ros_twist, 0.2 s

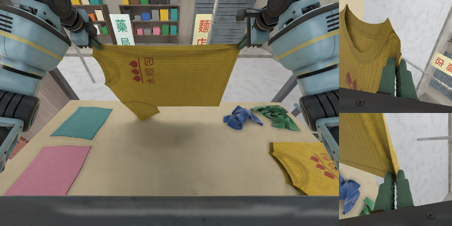R 694 -317 1278, 70 -1 -72, 72 0 70, 5. L 696 317 1275, 70 -1 -72, 72 0 70, 5. Base. Head 0 45. Camera 121 0 1425, 71 0 -71, 0 -100 0

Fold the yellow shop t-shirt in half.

right_twist: {linear: {x: 0.025, y: 0.000, z: 0.142}, angular: {x: 0.01, y: -0.27, z: 0.01}}
right_gripper: {position: 0.004}
left_twist: {linear: {x: 0.026, y: 0.000, z: 0.139}, angular: {x: 0.00, y: -0.26, z: 0.00}}
left_gripper: {position: 0.006}
cmd_vel: {linear: {x: 0.000, y: 0.000}, angular: {z: 0.00}}
head: {pan: 0.00, tilt: 0.00}
